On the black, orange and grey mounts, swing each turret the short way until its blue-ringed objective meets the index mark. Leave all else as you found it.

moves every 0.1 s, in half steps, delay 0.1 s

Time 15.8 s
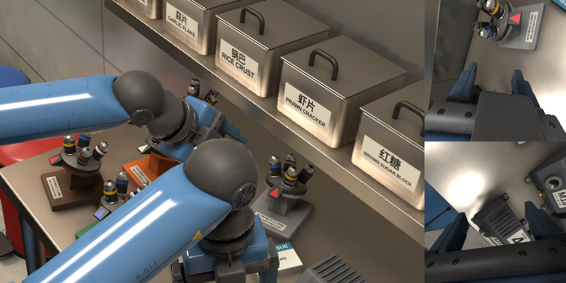C537 R515667387509599514597488520094e447629332 L518669461561570538455570444060e405622418

L512504507550548514500
L511506505541538511500
L508506506524522506500
L506502502510510502500
hold
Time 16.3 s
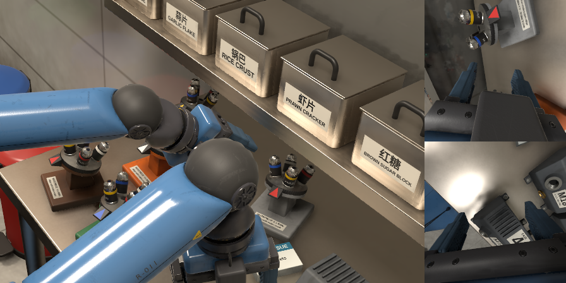C537 R515667387509599514597488520094e448629332 L521670463567563540437576486060e405622418

hold
L498500499500500500500
L500502500
L510510506
L523520512
L531528515
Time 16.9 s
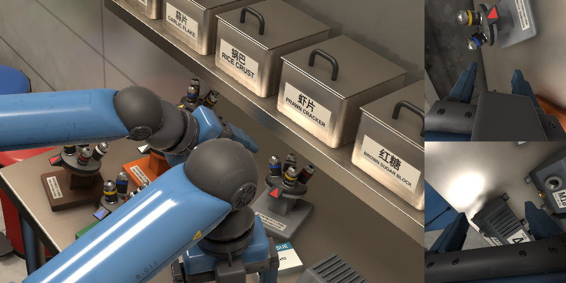C537 R515667387509599514597488520094e448629332 L522671464567563540437576487060e407621418

L534528512498498499500
L524518495493494497500
L513504475488488493500
L505496463479480487500
L502492458474476485500
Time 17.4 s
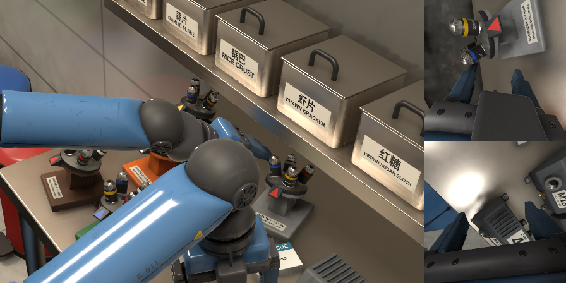C537 R515667387509599514597488520094e448629332 L529677464567563540440577480060e416616420

L505490457472474484500
L506490459472476484500
L508490466478480486500
L509492473482484490500
L507494483490490494500
